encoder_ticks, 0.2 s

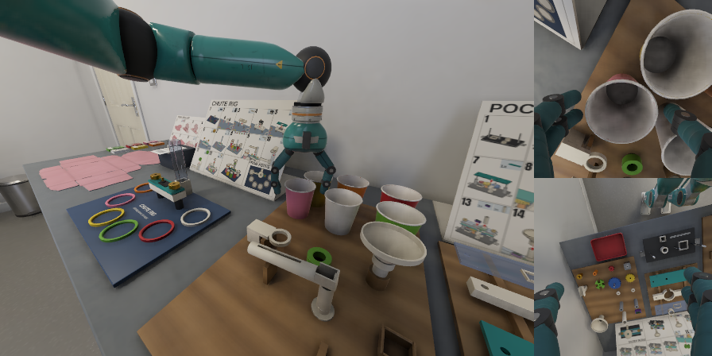R joints 99 104 -54 124 124 -106 -39, 285 -332 370, 0 0 -100, 0 100 0, 126, tips 0 -75 146, 12 74 147, -12 74 147. L joints 69 63 -62 94 -98 85 -6, 488 278 81, 0 0 -100, 64 -77 0, 90, tips 0 54 146, 12 -53 147, -12 -53 147. Torso joints 481. Base. Head 46 24. Camera 172 66 270, 64 66 -41, 72 -70 0
3174,3226,1429,3463,3464,837,1606,126,0,-75,146,12,74,147,-12,74,147,2833,2768,1346,3119,938,3017,1983,90,0,54,146,12,-53,147,-12,-53,147,481,0,0,2048,2570,2321

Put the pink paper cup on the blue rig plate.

3174,3226,1429,3463,3464,837,1606,126,0,-75,146,12,74,147,-12,74,147,2833,2769,1346,3119,938,3017,1983,69,0,41,146,12,-41,147,-12,-42,147,481,0,0,2048,2569,2321
